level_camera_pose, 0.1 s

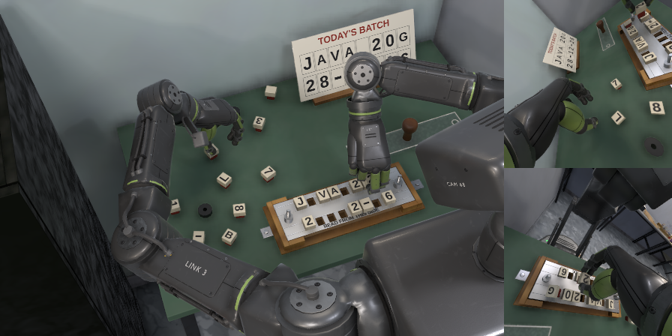R 188 1029 706, 0 100 0, 11 0 -99, 20, tips 15 27 124, 24 62 126, 6 63 125, -10 42 56, -22 42 51. L -112 1034 807, 1 100 1, -82 1 -58, 35, tips 14 -22 125, 24 -72 126, 6 -72 126, -10 -41 66, -21 -39 59. Base. Camera 1130, -4 81 58, 100 5 0
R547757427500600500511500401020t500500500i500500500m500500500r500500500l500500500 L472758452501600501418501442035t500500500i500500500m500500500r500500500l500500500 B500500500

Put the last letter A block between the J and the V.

R550761424501600500529500404006t501512497i499493498m500495498r500499501l501500500 L466762457500600501422501438035
